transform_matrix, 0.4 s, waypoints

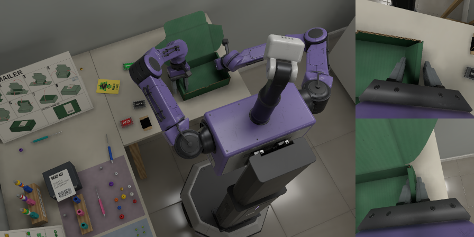R 510 -106 830, 55 1 -84, 2 -100 0, 13. L 441 119 836, -41 7 -91, 3 100 6, 46. Base. Camera -304 433 2321, 37 -15 -91, -37 -93 0
right matrix: 0.838 0.017 0.546 0.510 0.012 -1.000 0.013 -0.106 0.546 -0.005 -0.838 0.830; gripper: 0.013
left matrix: -0.910 0.035 -0.412 0.441 0.005 0.997 0.073 0.119 0.414 0.065 -0.908 0.836; gripper: 0.046
base: 0.000 0.000 0.000

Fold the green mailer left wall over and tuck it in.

right matrix: 0.822 0.007 0.569 0.512 0.004 -1.000 0.006 -0.106 0.569 -0.002 -0.822 0.829; gripper: 0.004
left matrix: -0.905 0.037 -0.425 0.440 -0.001 0.996 0.090 0.121 0.426 0.082 -0.901 0.831; gripper: 0.006
